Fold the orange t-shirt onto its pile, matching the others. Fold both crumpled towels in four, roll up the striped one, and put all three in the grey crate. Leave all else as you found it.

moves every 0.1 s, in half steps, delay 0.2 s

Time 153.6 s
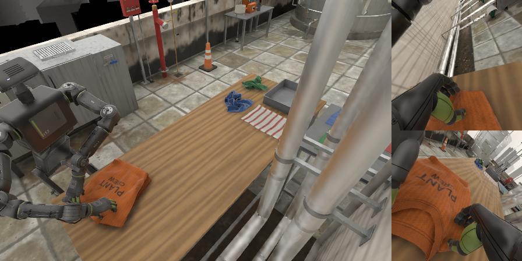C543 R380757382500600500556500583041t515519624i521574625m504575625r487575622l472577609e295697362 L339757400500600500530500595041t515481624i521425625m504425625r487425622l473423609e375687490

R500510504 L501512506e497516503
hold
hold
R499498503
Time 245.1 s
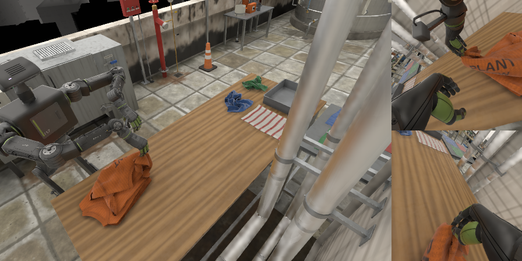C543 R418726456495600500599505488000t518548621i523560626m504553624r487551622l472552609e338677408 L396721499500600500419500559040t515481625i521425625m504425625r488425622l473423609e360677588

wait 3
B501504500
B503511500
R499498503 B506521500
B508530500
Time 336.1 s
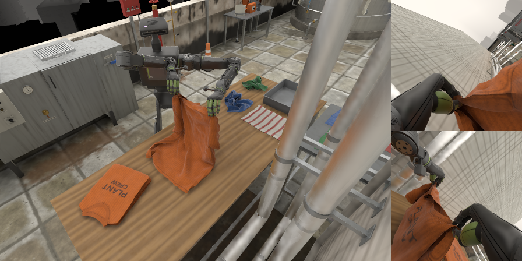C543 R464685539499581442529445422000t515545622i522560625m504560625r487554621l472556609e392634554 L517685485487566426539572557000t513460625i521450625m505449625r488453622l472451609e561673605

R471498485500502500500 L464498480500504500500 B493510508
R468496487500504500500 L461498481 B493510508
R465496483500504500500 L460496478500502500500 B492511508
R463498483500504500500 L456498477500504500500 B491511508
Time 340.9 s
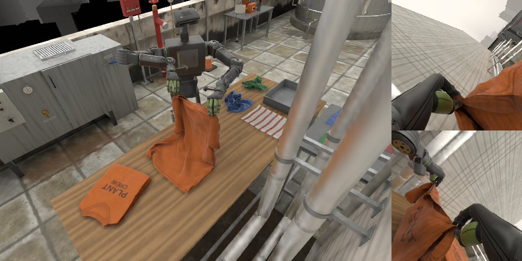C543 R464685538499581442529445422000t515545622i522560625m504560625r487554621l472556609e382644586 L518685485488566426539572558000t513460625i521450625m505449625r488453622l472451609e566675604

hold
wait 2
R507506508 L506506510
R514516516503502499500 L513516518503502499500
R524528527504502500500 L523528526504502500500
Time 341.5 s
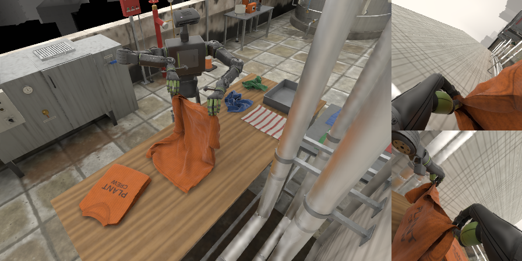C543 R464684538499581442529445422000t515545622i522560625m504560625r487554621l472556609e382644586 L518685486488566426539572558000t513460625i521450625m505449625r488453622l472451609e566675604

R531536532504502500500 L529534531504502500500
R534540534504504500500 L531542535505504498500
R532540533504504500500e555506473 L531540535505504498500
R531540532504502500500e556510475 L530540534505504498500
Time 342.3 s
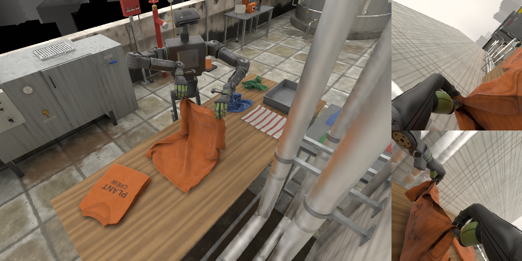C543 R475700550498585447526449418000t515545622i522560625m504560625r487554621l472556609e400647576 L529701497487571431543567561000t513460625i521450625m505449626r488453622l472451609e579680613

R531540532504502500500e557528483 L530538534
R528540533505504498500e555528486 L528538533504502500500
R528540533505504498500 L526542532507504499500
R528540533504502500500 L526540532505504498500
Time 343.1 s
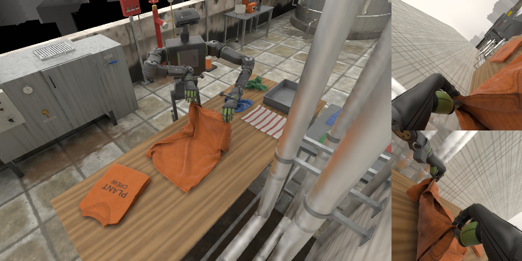C543 R489719563496588453522455413000t515545622i522560625m504560625r487554621l472556609e425660570 L542720511485577438546561564000t513460625i521450625m505449626r488453622l472451609e590680623

R529540531505504498500e549540506 L526538532505504498500
R528542533505504498500e548542507 L526540532505504498500
R526538532505502498500e541536508 L526538532505504498500
R527538530505502498500e540534510 L527538530505504498500
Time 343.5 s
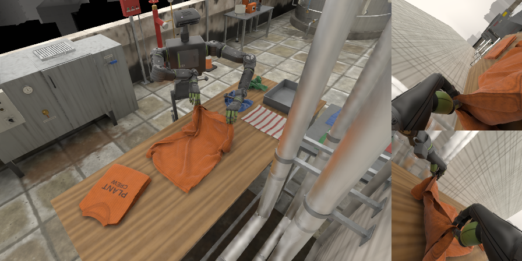C543 R496730571495590457519459411000t515545622i522560625m504560625r487554621l472556609e439670571 L550730518484580442549558566000t513460625i521450625m505449626r488453622l472451609e593678628

R527542530505504498500e539542512 L529544531506502497500
R529540531505504498500e533560515 L527538530505502498500
R529540531505502498500e527562517 L526538532505504498500
R527540530504502500500e531548519 L526538532504504497500
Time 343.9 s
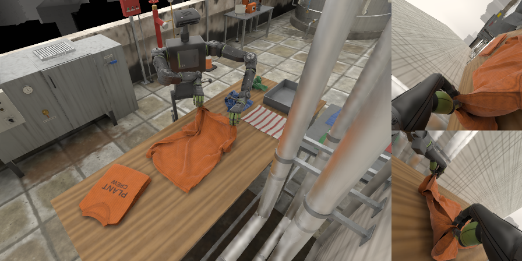C543 R502737577494592460517462409000t515545622i522560625m504560625r487554621l472556609e446677572 L555738524484582445551555567000t513460625i521450625m505449626r488453622l472451609e595677629

R526540532505504498500e535542523 L527540530505504498500
R528540533 L529542531505504498500
R527540530504502497500 L527540530505504498500
R527540530505504498500e526546527 L528542533506502497500
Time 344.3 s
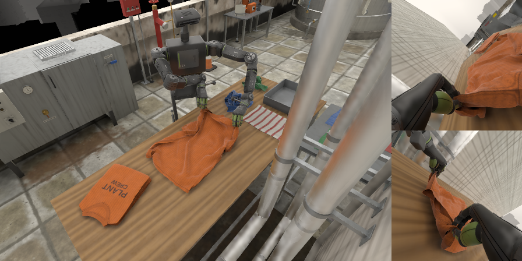C543 R510748584494593465514466407000t515545622i522560625m504560625r487554621l472556609e455690578 L563749531483584449553551567000t513460625i521450625m505449626r488453622l472451609e596678632

R529540531505504498500e523552530 L527536530504502497500
R528540533505502498500e519554533 L527538530504504497500
R527538530505502498500e516554533 L527538530505504498500e502524510
R521530525e509546530 L521530525
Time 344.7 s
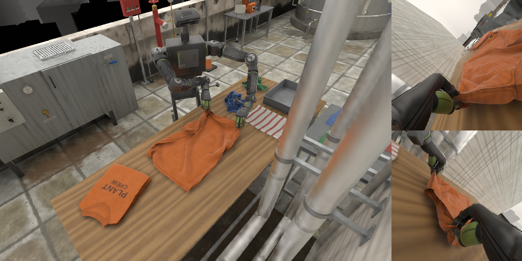C543 R516757591494595468511469406000t515545622i522560625m504560625r487554621l472556609e460701585 L569758538483586452556548568000t513460625i521450625m505449626r488453622l472451609e597681633

R513522518503500499500e506536523 L515522519503502499500
R506510510e502518513 L507508508
L498502504501500498500
L497496501
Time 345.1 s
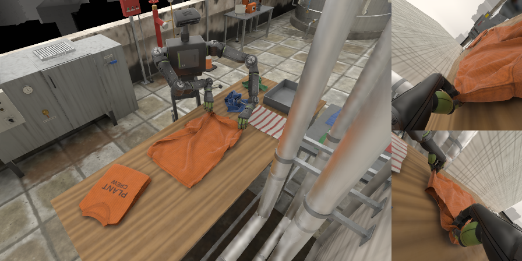C543 R521763595493595471510471405000t515545622i522560625m504560625r487554621l472556609e461708589 L574764543482587455557547568000t513460625i521450625m505449626r488453622l472451609e597684635

hold
hold
hold
L497496501
hold
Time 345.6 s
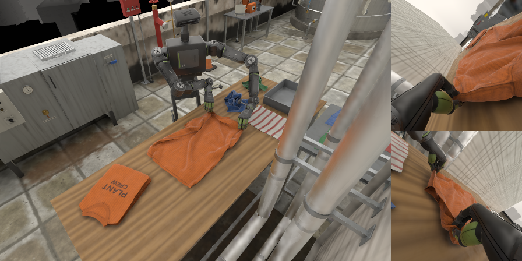C543 R521764596494595471510472405000t515545622i522560625m504560625r487554621l472556609e461709589 L574765543483588455558546568000t513460625i521450625m505449626r488453622l472451609e597684635

hold
L497496501 E495508
E483528
E471550
E466558
E473545
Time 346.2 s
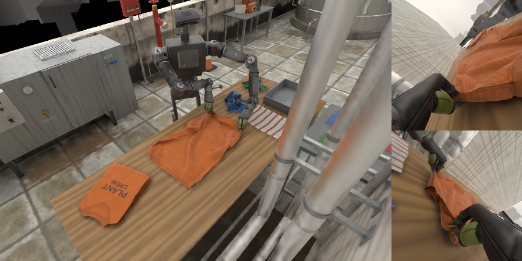C543 R521764596494595471510472405000t515545622i522560625m504560625r487554621l472556609e461709589 L574765543483588455557546568000t513460625i521450625m505449626r488453622l472451609e597684635

hold
hold
hold
hold
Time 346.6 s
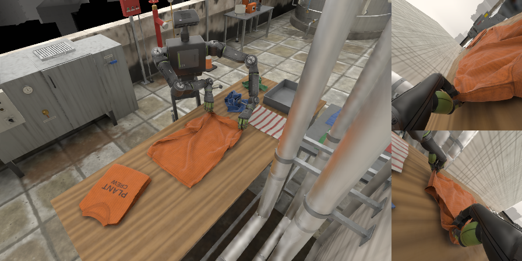C543 R521764596494595471510472405000t515545622i522560625m504560625r487554621l472556609e461709589 L574765543483588455558546568000t513460625i521450625m505449626r488453622l472451609e597684635

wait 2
R504508508e502516511 L504506508
R510516514e505530523 L510514514
R512518519e505536529 L513518517
R511516517e503532529 L511516517
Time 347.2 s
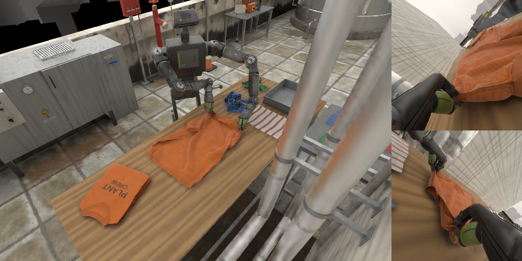C543 R522765596494596471510472405000t515545622i522560625m504560625r487554621l472556609e462712592 L575766543483588455558546568000t513460625i521450625m505449626r488453622l472451609e597685635

R505510510e502520518 L505510510
hold
L497498501
R498498499
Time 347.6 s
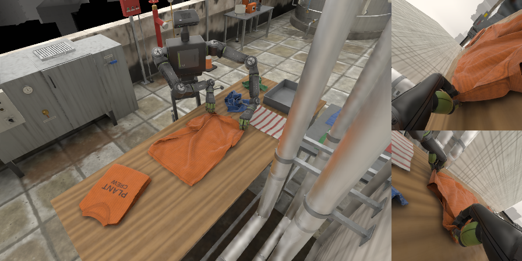C543 R524768599494595471510472405000t515545622i522560625m504560625r487554621l472556609e462717595 L577769546483588455557546568000t513460625i521450625m505449626r488453622l472451609e597687636

hold
Rm500492497 Lt506467484i498518492m500509495
Rt503511494i499490496m500497498r500505501l500505501 Lt504479490i499508496m499502497r499493501l498494501
Rt501491501i499504500m500507500r500512501l499513501 Lt503502498i500490500m499487500r499480502l498484501
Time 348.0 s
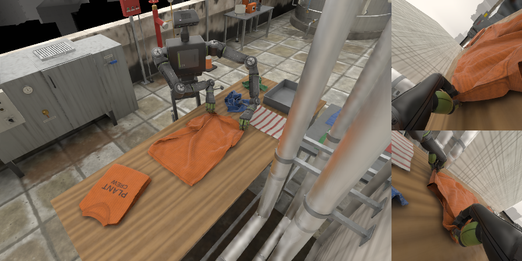C543 R524768599494596471510472405000t514545622i522560625m504560625r487554621l472556609e462717595 L577769546483588455558546568000t513460625i521450625m505449626r488453622l472451609e597687636

Rt501477502i500513500m500513500r500515500l500517500 Lt502519500i500479501m499481501r499475500l499478500
Rt500474503i500515501m500514501r501511499l500511500 Lt503523500i500476499m500484500r501482499l501481499
Rt500482502r500509499l501509499 Lm500488500r501491498l501490499
Rt500493500i500504500m500503500r500506500 Lt500507500i500493499r501496499l501494499
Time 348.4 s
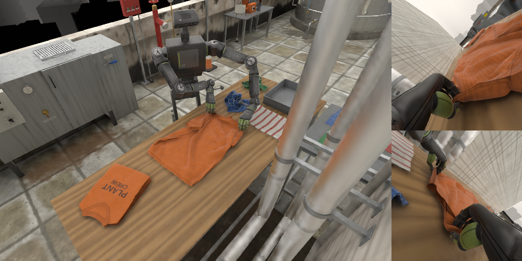C543 R524768599494596471510472405031t515526624i521571625m504571625r488569622l472572610e462717595 L577769546483588455558546568027t515474624i521432626m504432626r487429622l471430610e597687636

Rt500499500 Lt500501500i500499500
Lr500499500
hold
hold
hold
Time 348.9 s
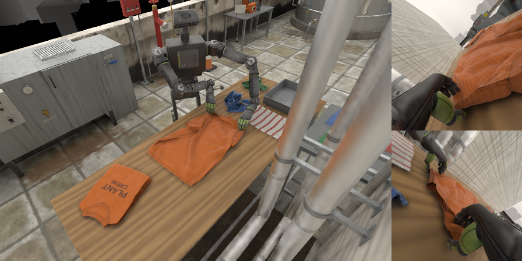C543 R524768599494596471510472405041t515519624i521575625m504574625r487574622l472577609e462717595 L577769546483588455558546568040t515481624i521426625m504426626r488425621l472424609e597687636

R500484500500502500500e513478492 L504486508
R503468497e524452481 L512472515e514490522
R506450494e530430475 L520458522
R506442494e528422474 L522452527
R504446495e520436479 L518456521
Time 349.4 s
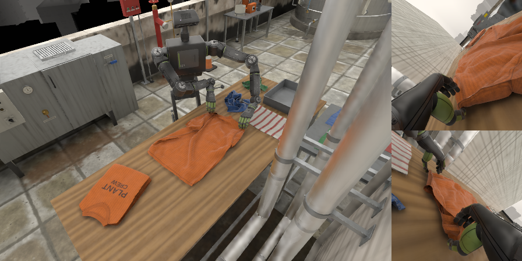C543 R525762598494596471509472405041t515519624i521575625m504574625r487574622l472577609e466708592 L580764548483588455558546568040t515481624i521426625m504426626r488425621l472424609e600684640

R500456500503498499500r500501500e510454484 L510466514r500499500l500499500e511488523
R494464498e501466485 L503470510
R491468495503498499500m500501500l500501500e495472485 L504472508i500499500
R487470493504498499500e489476483 L502474507
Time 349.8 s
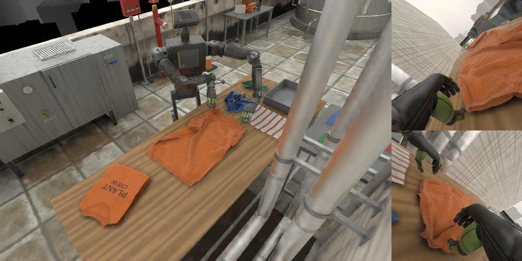C543 R525753597494596472510473404041t515519624i521575625m504574625r487575622l472577609e468696588 L583757552483588455557546568040t515481624i521426625m504426626r488425621l472423609e603679646

R486470493504498499500t500499500i500501500r500501500e485478482 L504474508t500501500m500499499
R482472490503498499500e481480481 L501474509
R479472488503498499500 L501474509m500499500r500499500l500499500e505494515
R475472487503498499500 L501476509e505498515
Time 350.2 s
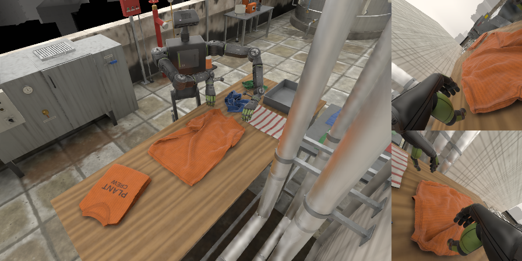C543 R523747595496597474512475404042t515518624i521575625m504575625r487576622l472578609e465691584 L584751553483588455558546568042t515482624i521425625m504425625r488424621l472423609e605675649

R473472486503498499500m500501500l500501500 L502476507t500501500i500499500e504496512
R468474482504498499500 L502476507
R464476481504496499500t500499500i500501500r500501500 L499478508m500499500l500499500
R462476480 L499478508
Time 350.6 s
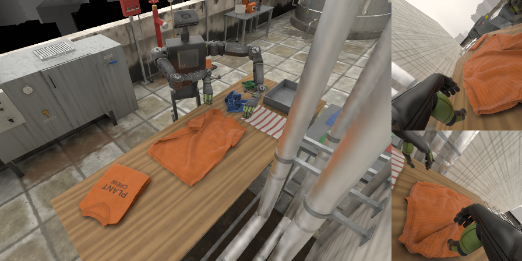C543 R517741592497597477513478403043t515518624i521576625m504576625r487576622l472578609e458688579 L585747555483588455557546568043t515482624i521424625m504424625r488424621l472422609e606674653

R460476480503498499500e450496478 L499480508r500499500
R457476477503498499500e448482478 L499480508
R452480475503498499500t500499500m500501500l500501500e448462478 L497480508t500501500i500499500e504500512
R450480472503498499500e447440477 L498482506e505502515
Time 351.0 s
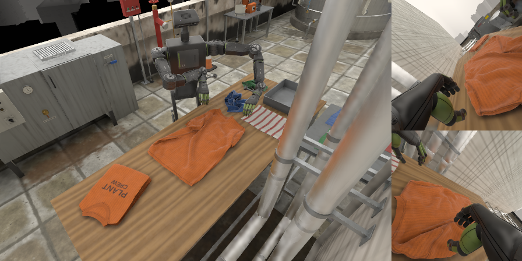C543 R510737587498598479515480403044t515517624i521576625m504576625r487577622l472579609e450686575 L585744556483588455557546568044t515482624i521424625m504423625r488423621l472421609e606672655

R446480473504498499500i500501500r500501500e441444481 L497484508m500499500r500499500l500499500e504498512
R442480471504498499500e431464486 L497482508
R438482470t500499500l500501500e425464491 L497484508t500501500i500499500e501498503
R435482469503498499500e419462495 L495484507e502498507
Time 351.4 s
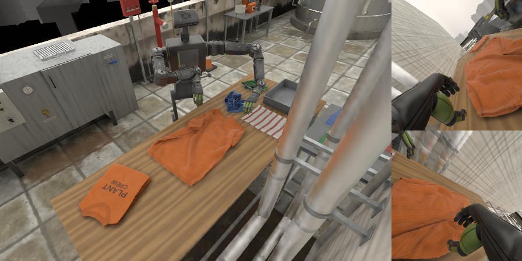C543 R499733581499598481517482403045t515517624i521577625m504577625r487577622l472579609e437676570 L585740557483588455557546568045t515483624i521423625m504423625r488422621l472421609e607672658

R433484468504498499500m500501500r500501500e409472500 L495484507l500499500e502498507
R429484467504498499500e400480507 L495486507
R425486465503498499500t500499500i500501500e395482514 L495488507t500501500m500499500r500499500
R421488464503496499500 L495488509e501498509
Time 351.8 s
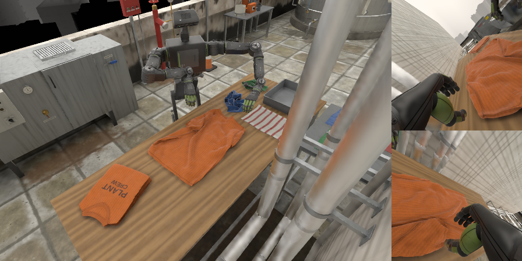C543 R484729573500599484519484403047t515516624i521577625m504578625r487578622l472580609e413668570 L585737558483588455557546568046t515484624i521422625m504422625r488422621l472420609e608670660

R420488463503496499500m500501500l500501500 L495488507i500499500e502504507
R415492464504498499500 L495494509
R411488463i500501500r500501500 L494488506r500499500l500499500
R407494463504498499500 L494492506
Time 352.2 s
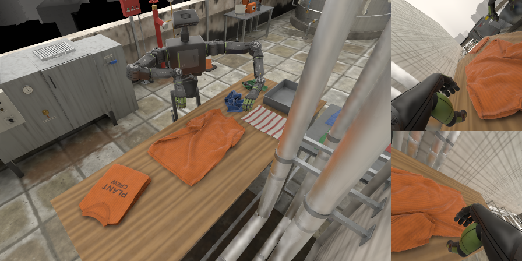C543 R469727566501599486521486403048t515515624i521578625m504578625r487579622l472581609e394666575 L584736560483588455557546568048t515485624i521422625m504422625r487421621l472420609e608670662

R403494462t500499500l500501500e398500581 L493494508t500501500m500499500
R399494461503498499500e403502591 L493494508
R401494461503498499500e417510592 L495494507
R418496469503498499500e439514576 L495496507
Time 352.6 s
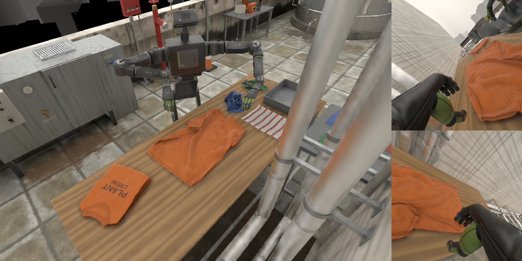C543 R446726556502599489522489403049t515515624i521579625m504579625r487579622l472582609e364666595 L583734561483588455557546568049t515485624i521422625m504421625r487421621l472419609e608670664

R440496479e463510553
R468498489 L497498501e502506501
hold
hold
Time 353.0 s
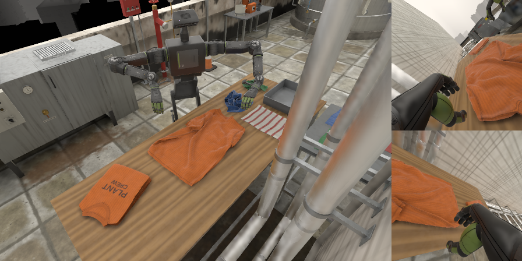C543 R433725551503599490523490403049t515515624i521579625m504579625r487579622l472582609e355668607 L582734562483588455557546568049t515485624i521422625m504421625r487420621l472419609e608670665

R499498502500500500500
L499496504
hold
hold
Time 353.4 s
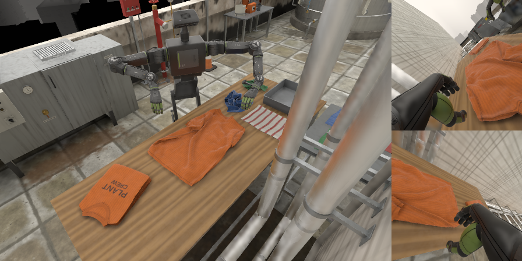C543 R433726551502600490523490403049t515515624i521579625m504579625r487579622l472582609e355668608 L583734562483588455557546568049t515485624i521422625m504421625r487420621l472419609e608671665

L498496499498498499500
L495490490496494501500
L492484480494490504500
L490478473492486504500
